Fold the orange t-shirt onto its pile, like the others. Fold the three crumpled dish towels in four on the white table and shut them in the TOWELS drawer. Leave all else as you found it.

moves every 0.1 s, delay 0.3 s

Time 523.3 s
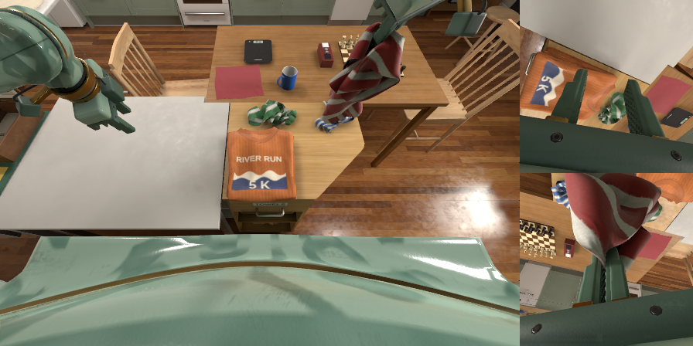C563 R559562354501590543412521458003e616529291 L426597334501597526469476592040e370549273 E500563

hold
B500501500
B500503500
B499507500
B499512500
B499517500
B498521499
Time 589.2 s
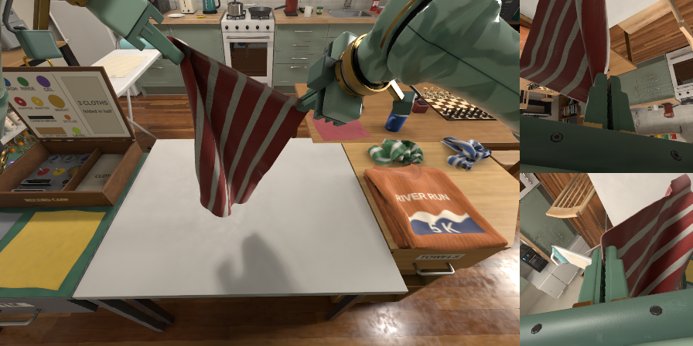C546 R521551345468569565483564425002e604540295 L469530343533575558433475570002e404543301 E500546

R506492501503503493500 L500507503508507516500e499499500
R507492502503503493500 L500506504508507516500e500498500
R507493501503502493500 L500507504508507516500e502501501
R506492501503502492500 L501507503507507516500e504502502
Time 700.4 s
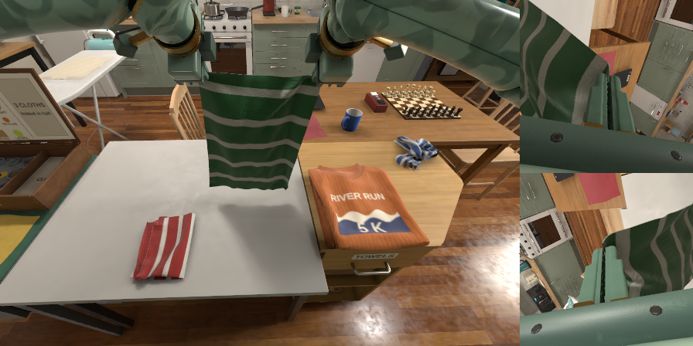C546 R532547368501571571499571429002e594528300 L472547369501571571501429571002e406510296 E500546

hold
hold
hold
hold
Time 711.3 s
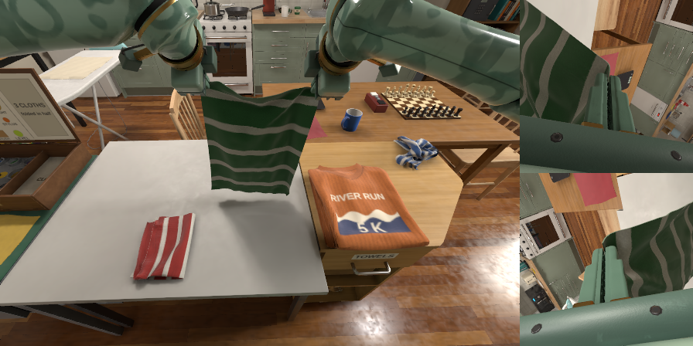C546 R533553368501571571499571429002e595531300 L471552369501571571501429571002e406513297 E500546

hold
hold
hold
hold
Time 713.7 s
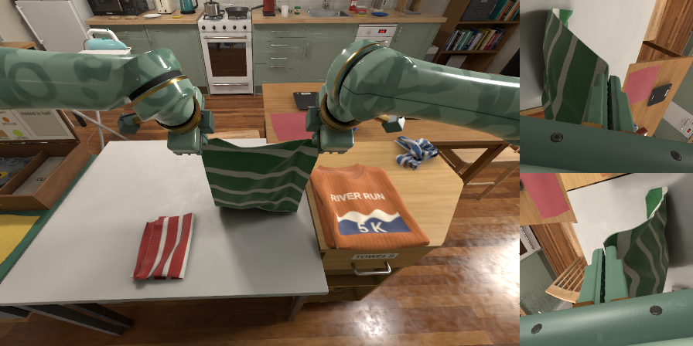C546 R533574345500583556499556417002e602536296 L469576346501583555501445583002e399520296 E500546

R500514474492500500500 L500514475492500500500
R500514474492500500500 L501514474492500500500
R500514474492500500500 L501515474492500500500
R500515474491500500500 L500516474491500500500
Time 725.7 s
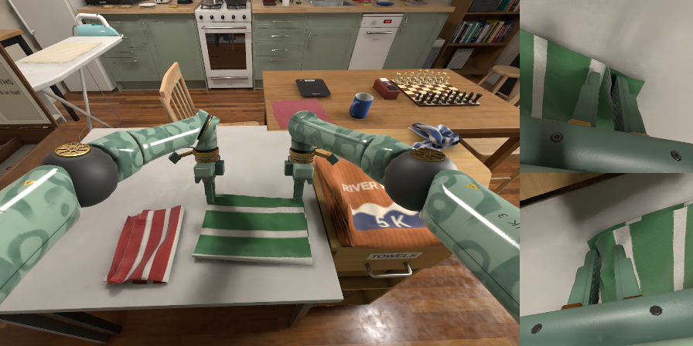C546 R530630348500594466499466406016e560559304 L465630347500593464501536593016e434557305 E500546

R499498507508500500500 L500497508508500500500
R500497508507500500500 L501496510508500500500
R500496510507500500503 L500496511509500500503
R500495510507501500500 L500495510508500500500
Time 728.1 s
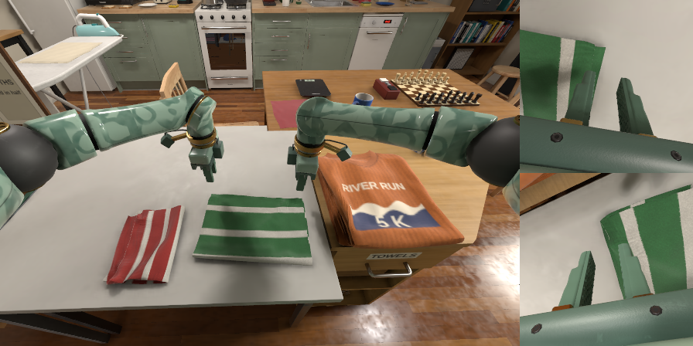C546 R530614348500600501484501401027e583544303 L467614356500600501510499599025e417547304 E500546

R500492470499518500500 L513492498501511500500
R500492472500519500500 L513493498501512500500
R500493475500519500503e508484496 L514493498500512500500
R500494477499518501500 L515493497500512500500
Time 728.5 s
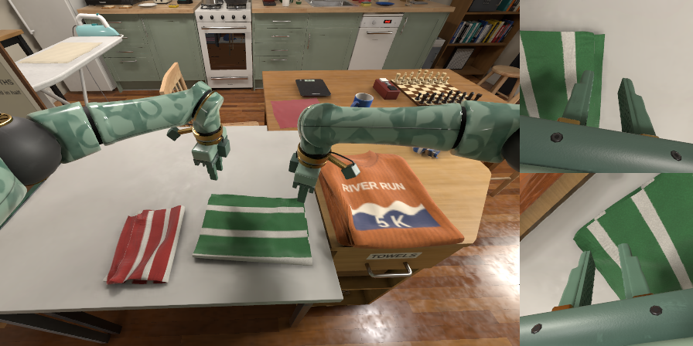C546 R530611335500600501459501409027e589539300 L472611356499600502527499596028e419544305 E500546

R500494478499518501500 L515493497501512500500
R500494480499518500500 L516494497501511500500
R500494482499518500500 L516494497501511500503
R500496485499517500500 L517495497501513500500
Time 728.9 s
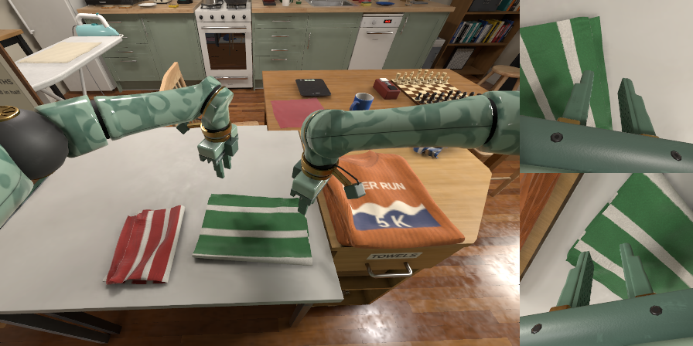C546 R530608325500600501436501423030e593532298 L478608354500600502543498590028e423542306 E500546

R500496487500516500500 L517496497501514500500
R500496488500514501500 L518496497500516500500
R500495489499513501500 L520496497500517500500
R500496489499512501500 L522496496501518500500
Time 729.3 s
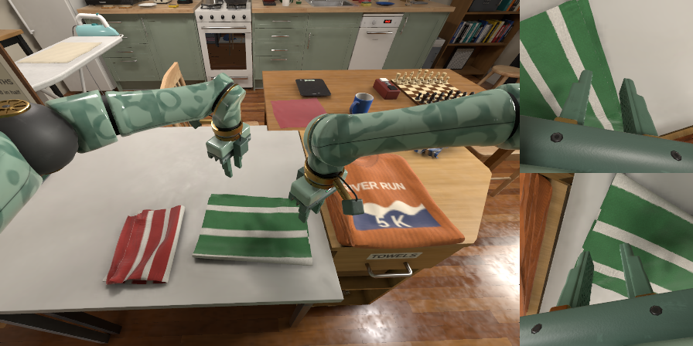C546 R530606318500600500418500443030e594528297 L485606353501600504559497581031e427541306 E500546

R500496490499512501503 L523496496501518500500
R501497490500512501500 L525496495501518499500
R501497490500512501500 L526496495501518499500
R500497491499511501500 L527496495501518500500
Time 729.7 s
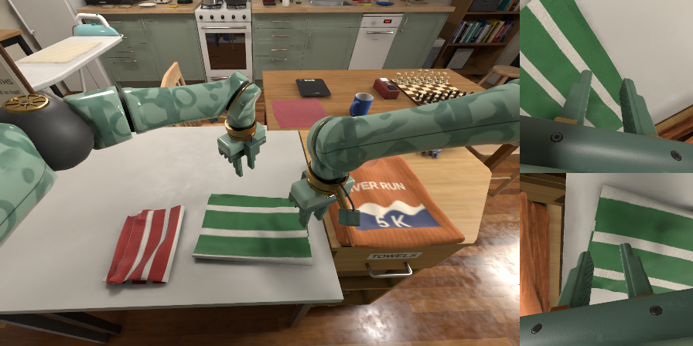C546 R529605313499600500409499459030e595525296 L493605352502600504578496563031e433540307 E500546

R500496492499511501500 L528496495501518500503
R500497493500512501500 L529497495501518499500
R500497494500512501500 L530498494501518499500
R500498495499512501500 L531498493500519500500
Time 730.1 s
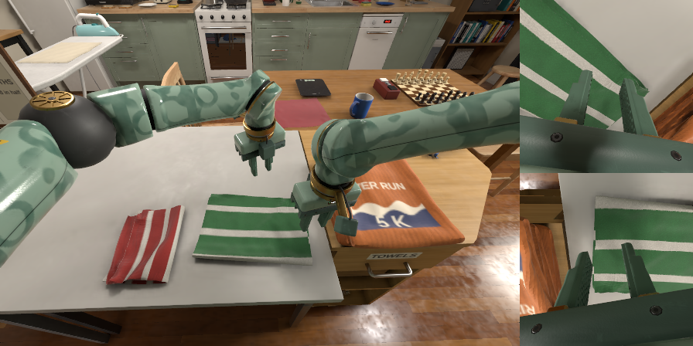C546 R530603310497600500403498476033e597523295 L504603350504600504591495540031e441539307 E500546

R501498497499512501500 L531498494500518500500
R501499498500509501500 L525498496501514499500
R500499499500506501500 L518499496501510499500
hold
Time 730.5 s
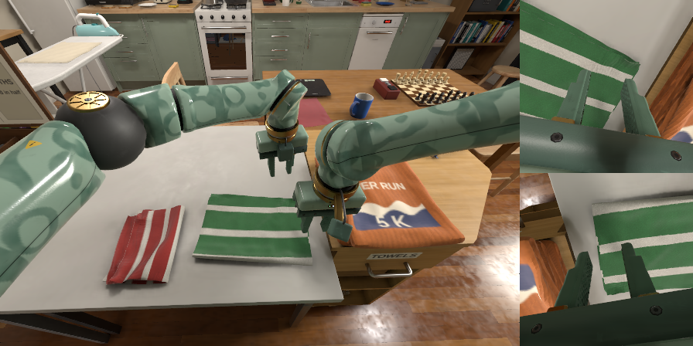C546 R530603308496600500400496493033e597521294 L517602347506600503599494514034e452538306 E500546

R500499500500501500500 L502500499
hold
L500499500
hold
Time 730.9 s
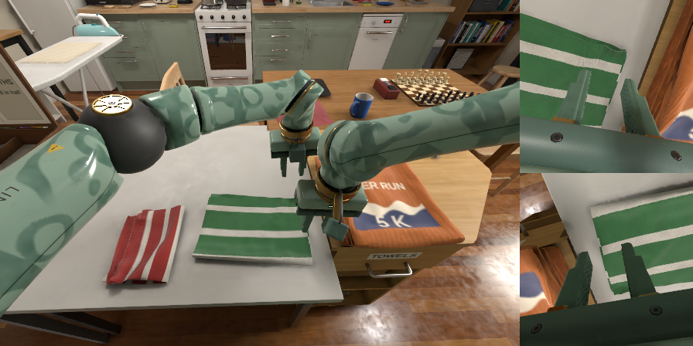C546 R530602307495600500400495501033e598520294 L523602346507600503600493502034e459539305 E500546

hold
R500500499 L500500499
R500505499e500505502 L500505499e500504501
R500514500e500512505 L500514500e499510504
R500523500e499519507 L500523501499500500500e498516507
R500526500499500500500e500523509 L500527501e497520509
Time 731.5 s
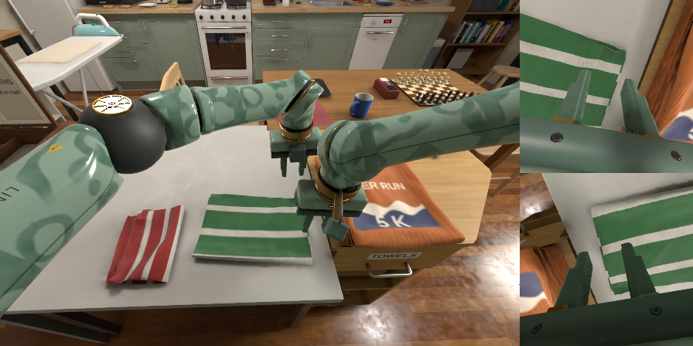C546 R530602307495600500400495501033e598520294 L523602346507600503600493502034e459539305 E500546

R500523500e500521508 L500524500e495519509
R500518500e501518507 L500518499e495516509
R500518499e501518507 L500517499e495515509
R500518499e500517507 L500517499e495515509
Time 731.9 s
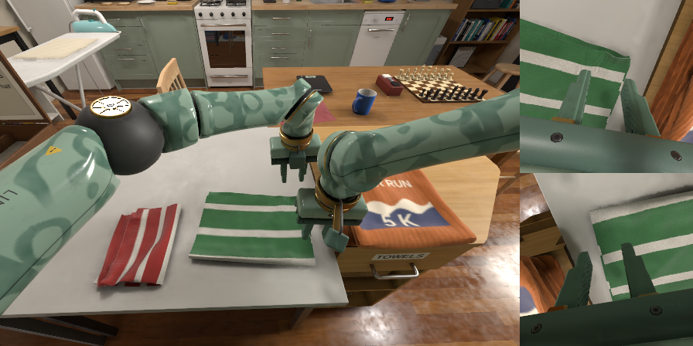C546 R530605304495600499400495501033e598520293 L523605343507600502600493502034e458538304 E500546

R500515499e500514506 L500514499e495513509
R499506499501500500500e500507504 L500505499501500500500e495507508
Le497501504
hold
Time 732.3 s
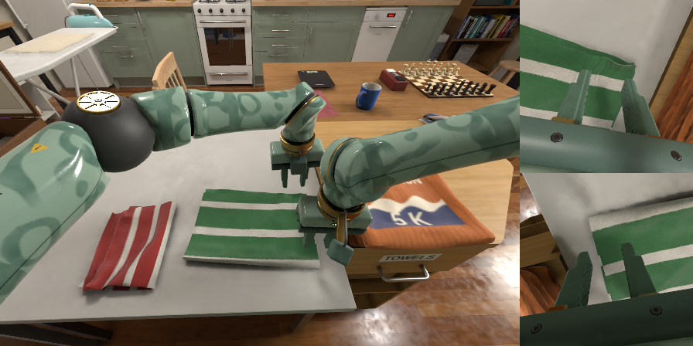C546 R530604299495600499400495501033e598520291 L523604338507600502600493502034e456536303 E500546

hold
hold
R500503500 L503503500500501501500
R500505500 L506505500499501502500
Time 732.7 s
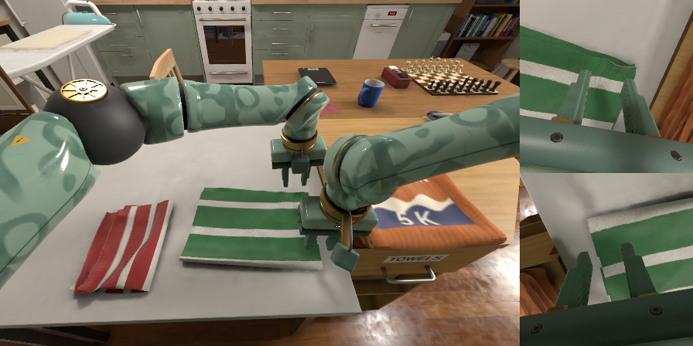C546 R530601298495600500400495501033e598518291 L523601336507600503600493502034e454534304 E500546

R501508500 L509508499499501503500
R501510500 L510510499499501503500
R500511500 L511512500499501504500
R500511500 L511511500499500504500
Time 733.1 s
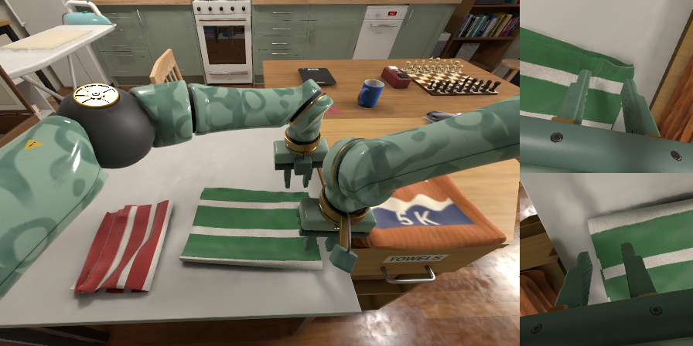C546 R530603298495600500400495501033e598518291 L525603336505600502600495502034e457535303 E500546

R500509500 L509508499499500503500
R500506499 L506505499499501502500
L503502499
hold
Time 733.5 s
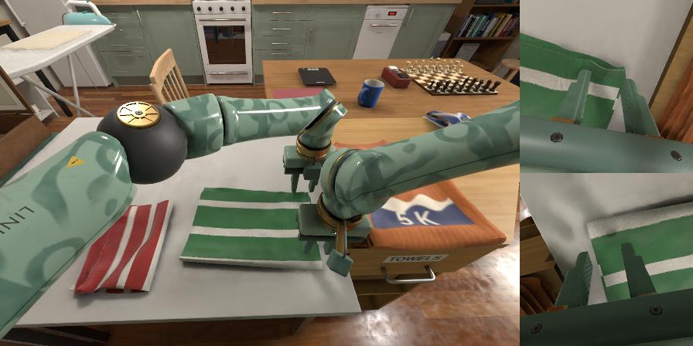C546 R530608298495600500400495501033e597522292 L529608336500600500600500501034e467538300 E500546

L500500500
hold
R500500500
R500501499 L501501499
R501503499 L501503499
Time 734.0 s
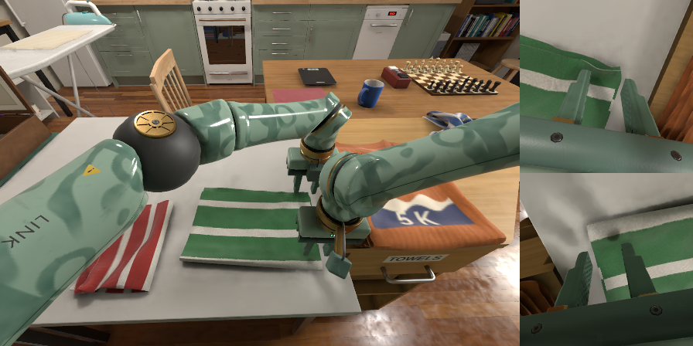C546 R530609298495600500400495501033e597523292 L531609336498600500600502500034e471540298 E500546

R501504498 L501504499500499501500
R501505498 L501505499
R501506498500501501500 L501506498501500501500
R501506498 L501506498501500501500
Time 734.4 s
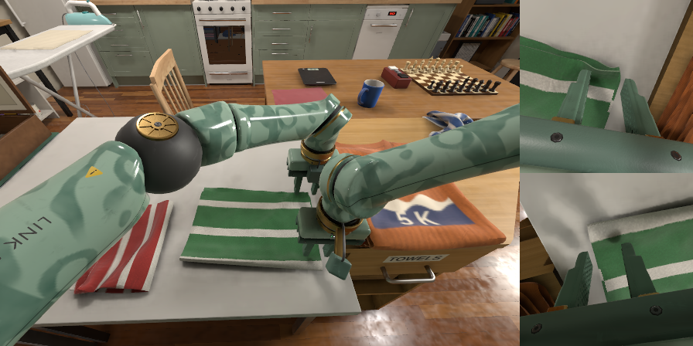C546 R530610298495600500400495501033e597523292 L531610336498600500600502500034e471540298 E500546

R501504498 L501504498
R500503498 L501503499
hold
hold
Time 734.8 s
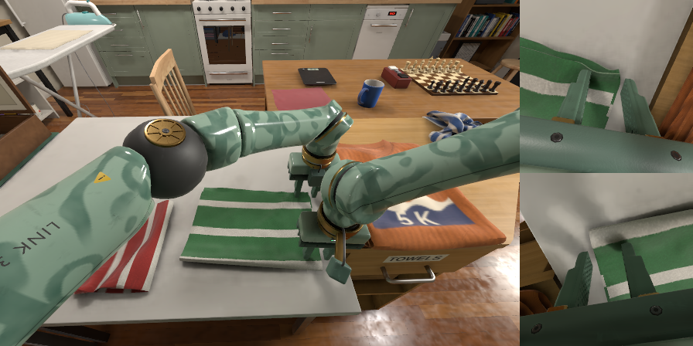C546 R531612297494600500400494502033e598525292 L531612336497600500600503501034e473542297 E500546

hold
R500500500
R500501500 L500501499
R500502500
R500502499 L500502500
R500502499 L500502500
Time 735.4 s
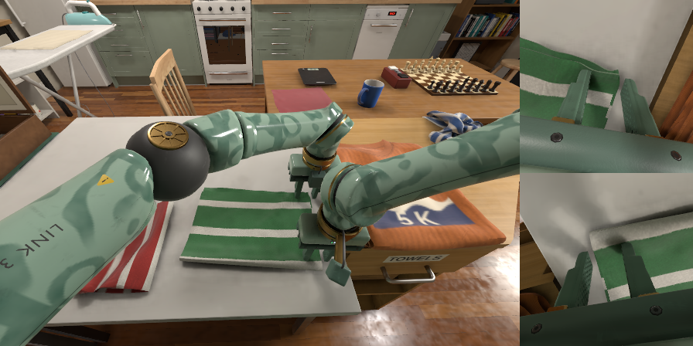C546 R531613297494600500400494502033e598526293 L532613336497600500600503501034e473542297 E500546

R500502499 L500502499
R500502500 L500501499
R500502500 L499501500
L500502500
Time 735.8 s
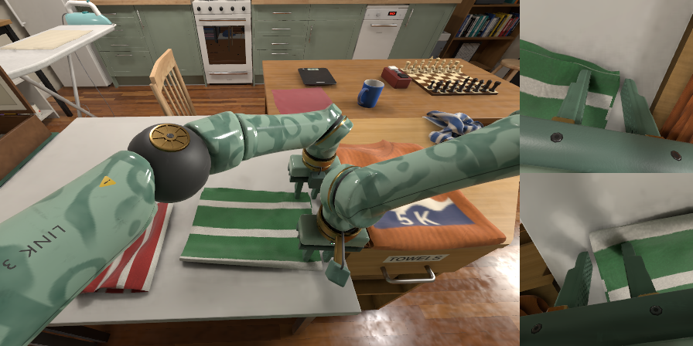C546 R531614297494600500400494502033e598527293 L532614336497600500600503501034e474543297 E500546

L500502500
R500502500500500500497 L500502499500500500497
R499501500 L499502500
R498501500500500500497 L499502500500500500493
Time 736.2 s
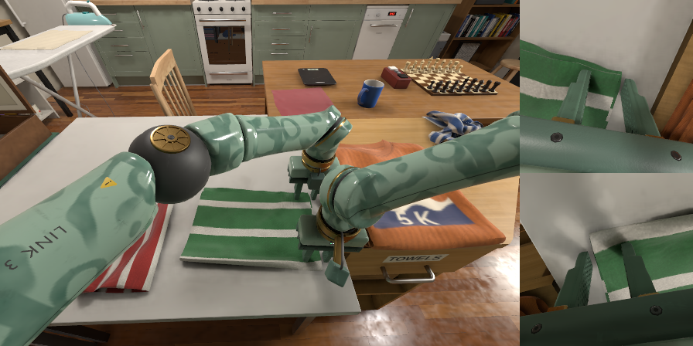C546 R531614297495600500400495502033e598527293 L532615336497600500600503501034e474543297 E500546

R497502500 L498502500
R498501500501500501495 L498501500500500500496
R498501500
R498502499500500500497 L499502500500500500496
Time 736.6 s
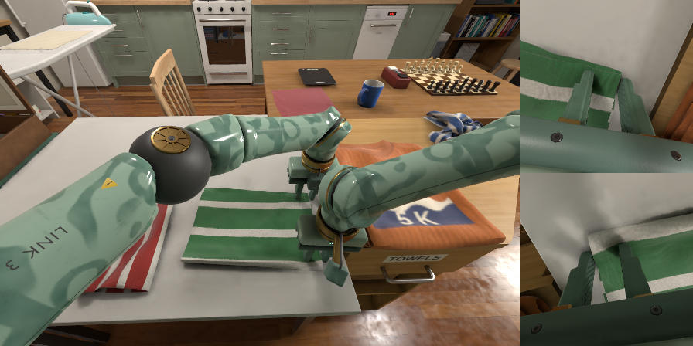C546 R531614297495600500400495502028e597527294 L531615336497600500600503501027e474544297 E500546

L498502500
R498502499499500500497 L498502500500500500496
L498501500
R499501499500500500496 L499501500500500500497
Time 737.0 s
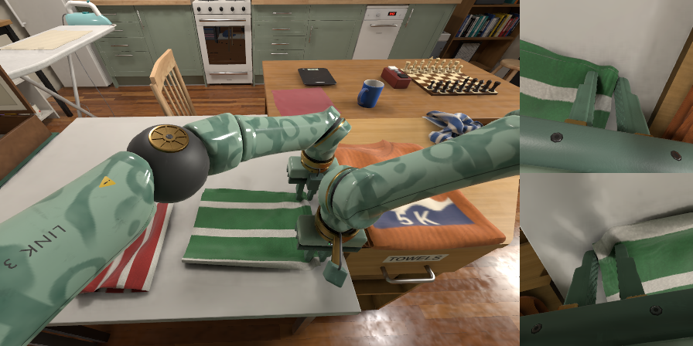C546 R530614297495600501400495502020e597527294 L531615336496600500600504501020e473543297 E500546

R498502499 L499502500
R498502500500500500493 L498502500500500500493
R496502500500500500493 L495502500500500500493
R496502499 L495502500
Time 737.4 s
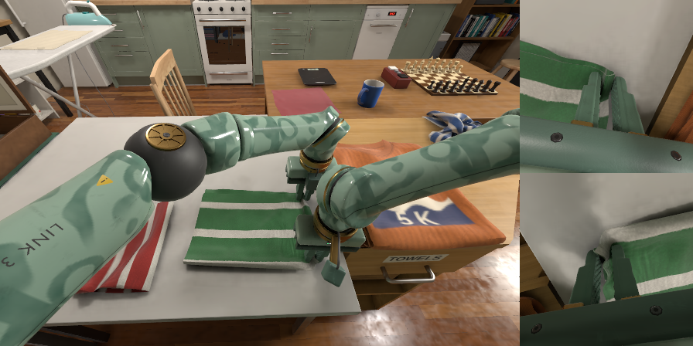C546 R529614297494600500400494502014e597527294 L530615336496600500600504501013e472543298 E500546

hold
L499501500
L500501500500500500490
hold
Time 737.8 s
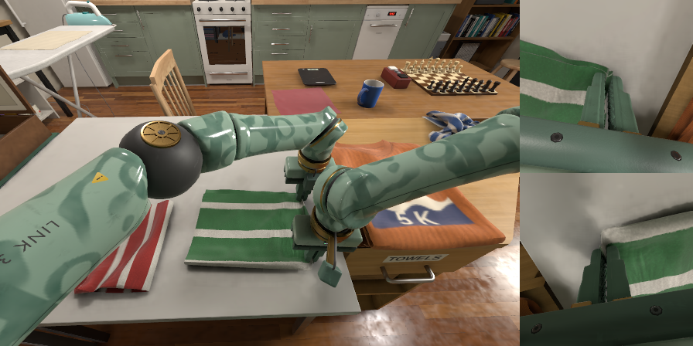C546 R528614297494600501400494502004e595527295 L529615336496600500600504501006e470543299 E500546

L499502500
hold
hold
hold
R498497499499500499500 L498496500
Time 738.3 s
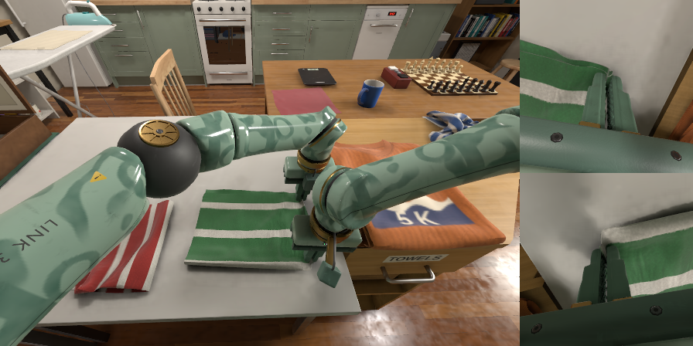C546 R528614297494600501400494502004e595527295 L529615336496600500600504501005e470543299 E500546

R496492499 L496491500
R492485500499499498500 L493484500500500499500
R490481499499499498500 L491479500499500499500
R488480500500500498500 L488478500499500499500
R487481500500500498500 L486480500499500498500
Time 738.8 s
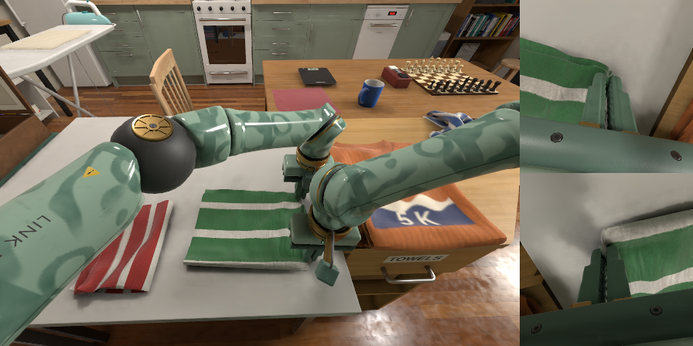C546 R527612297495600500400495502004e594525295 L528613335496600500600504501005e469541299 E500546

R484481500500500498500 L485481500500500497500
R482482499499500498500 L483482500500500497500
R481483500499500498500 L481483500500500498500
R480485500500500498500 L481485499499500498500
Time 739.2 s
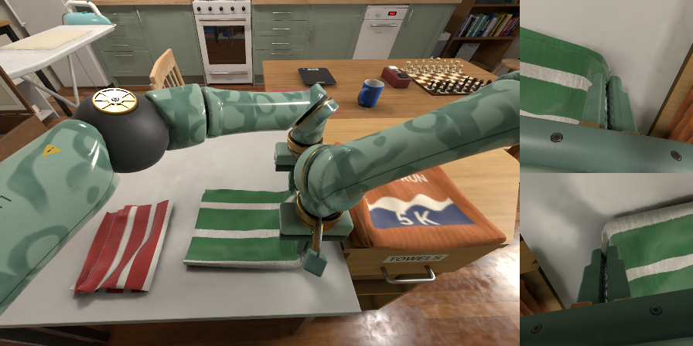C546 R522604297499600499400499501004e588519296 L522604336498600500600502500005e461535302 E500546

R480488500500500498500 L480488500499500497500
R479491500500500498500 L479491500500500497500
R478493500500500498500 L478494500500500496500
R478495500500500497500 L478495500500500496500
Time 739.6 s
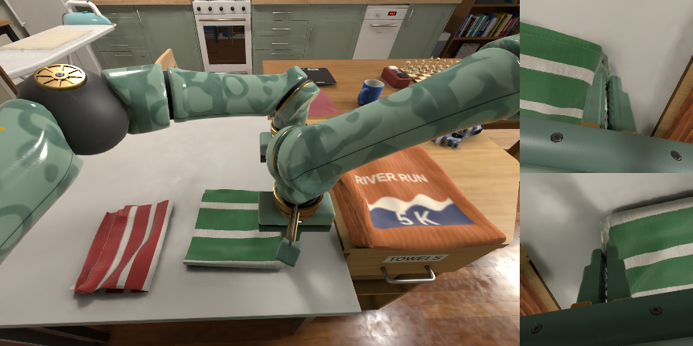C546 R514597298502600499400502502004e579513297 L515597336502600500600498500005e451530304 E500546

R477497500500499497500 L477496501500500496500
R475497500500499498500 L476497501500500496500
R475498500500500498500 L476498500500500495500
R476499501500500497500 L476499500500500495500
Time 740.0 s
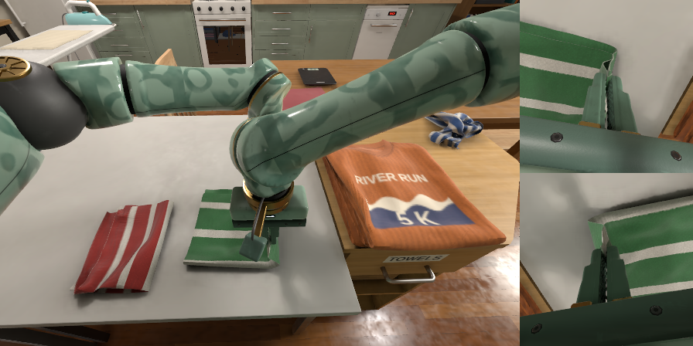C546 R505595298506600499400506501004e568510298 L505595337507600500600493500005e438528304 E500546

R477501501500500497500 L477501500499500496500
R478503500500500498500 L477503500499500496500
R478506500500500498500 L478506500500500496500
R478508501500500498500 L478509500500500496500
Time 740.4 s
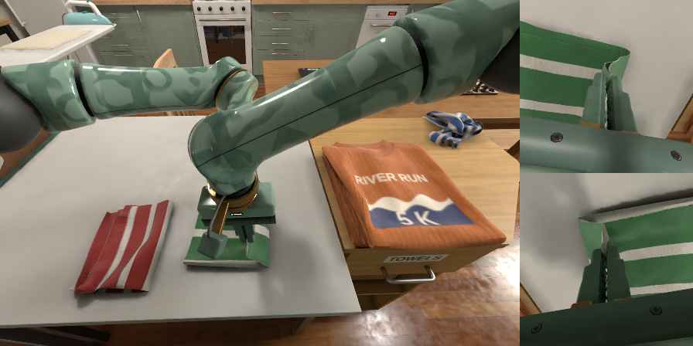C546 R494594299510599499401510501004e556510298 L495594337514599500599486501005e425529303 E500546

R478511501500500497500 L478511500500500497500
R479512500 L479512501500500497500
R480513500501500498500 L480513500500500497500
R481512500501500498500e479520499 L481513500500500496500
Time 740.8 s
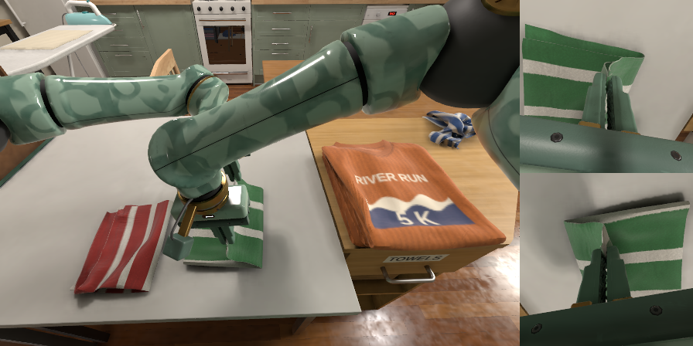C546 R485597300514599498401514501004e544512298 L486597338520598499598480501005e415532301 E500546

R481514500500500498500e482525500 L481514500500500496500
R483514501500500498500e483528500 L482514501500500496500
R487512501e487522499 L486512500
R491509500501500499500e491516499 L491508500500500498500
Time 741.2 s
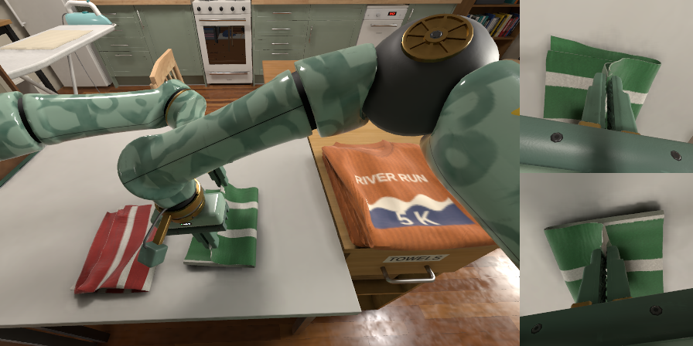C546 R476603300517598499402517501004e534519297 L477603338524597499597476501005e406536298 E500546

R496504499 L496504499
R499501499500500500500
hold
hold
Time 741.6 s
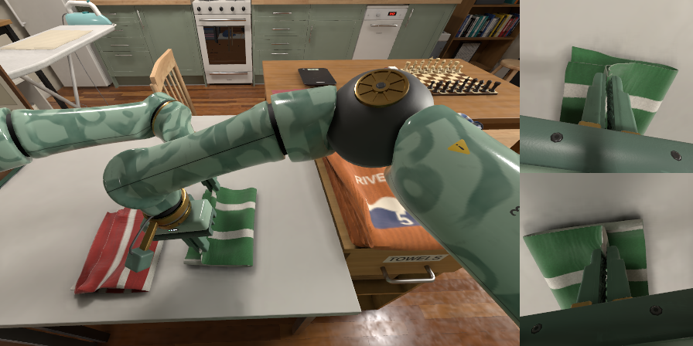C546 R471608301520598499402520501004e528528297 L472607339528596499596472501005e401540295 E500546

hold
R499501500 L499501500
R497502500e499508500 L497502500
R496503499501500500500e499512501 L495504499501500500500
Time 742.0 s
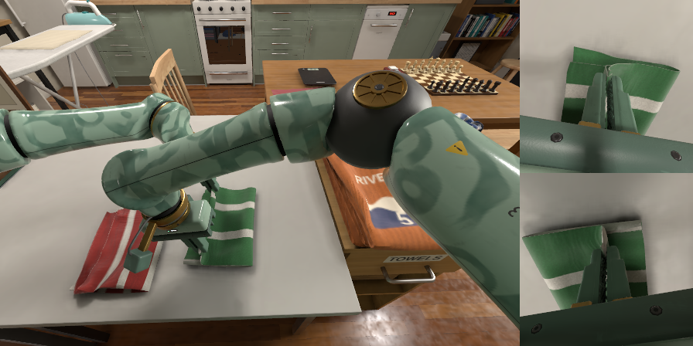C546 R471607300520598499402520501004e528529296 L472607338528596499596472501005e400540295 E500546

R495504499e498511500 L494504499
R495504500 L495504499
R497503500 L497502499
R499501499 L498501499
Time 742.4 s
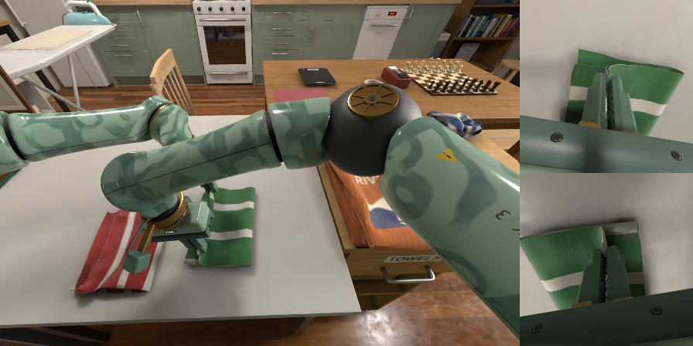C546 R470609301520598500402520501004e528531297 L471609338528596500596472501005e399541294 E500546

hold
hold
hold
R500500500500500501514 L501499499500500501513
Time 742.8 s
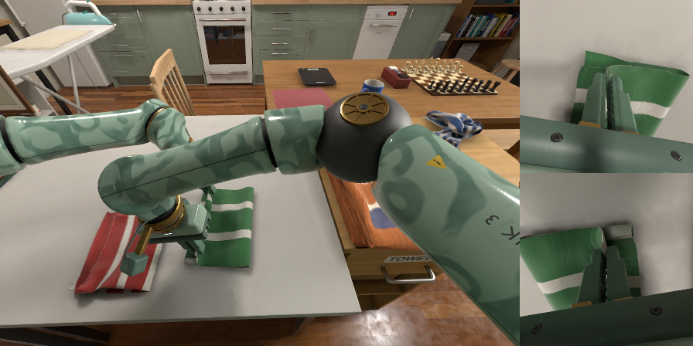C546 R469610301520598500402520501004e526534296 L469610338528596500596472501005e398541294 E500546

hold
hold
hold
R499499499 L499499500
R497499499500500502500 L496499500500500502500
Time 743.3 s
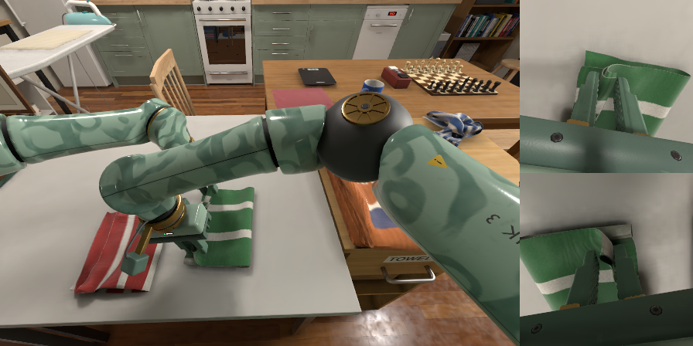C546 R469610301519598500402519501018e527534296 L469610338527596500596473501018e399541294 E500546

R494498499501500504500 L494499499500500504500
R492498500501500506500 L492498499500500506500
R491497499500500507500 L491497499500501507500
R490497499500500508500 L490497499500500508500
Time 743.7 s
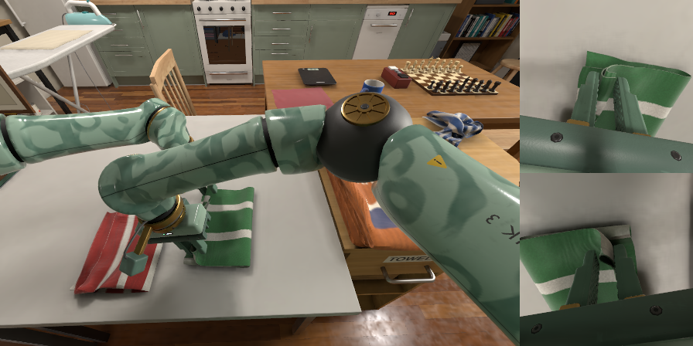C546 R468610301518598500402518501018e527534296 L469610338526597500597474501018e399541294 E500546

R490497500500500507500 L490496500500500508500
R489497500500500507500 L490497500500500508500
R489496499500500507503 L490496500500500507503
R492496499500500507500 L491496499500500507500
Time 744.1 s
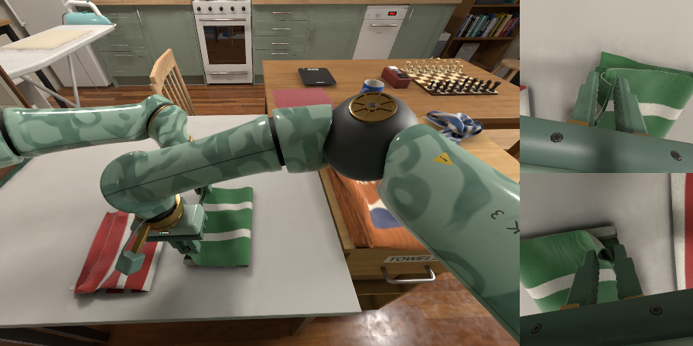C546 R464609301508600500400508501018e529534297 L465609338517599500599483500018e400538295 E500546

R495495499500500505500 L493494499500499506500
R499494500500499503500 L496494499500498504500
R501492499500498501500 L496492499500497503500
R502490499500498500500 L497490500500496502500
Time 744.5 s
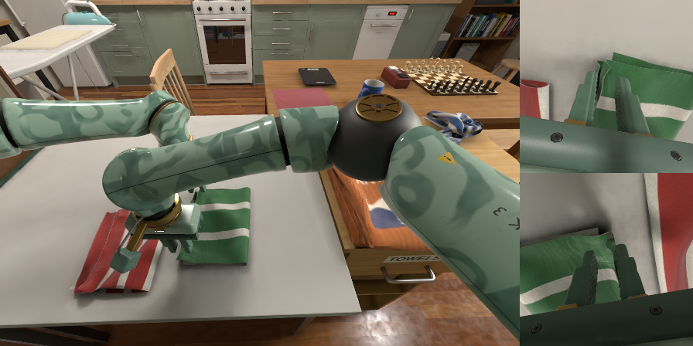C546 R460608300498600500400498501021e531535298 L461608338506600500600494500021e401534295 E500546

R502489498500498500503 L497489500500496502500
R503487498500497500500 L497487500500496502503
R505486498 L497485500500496502500
R507484498501498500500 L498484500500496501500
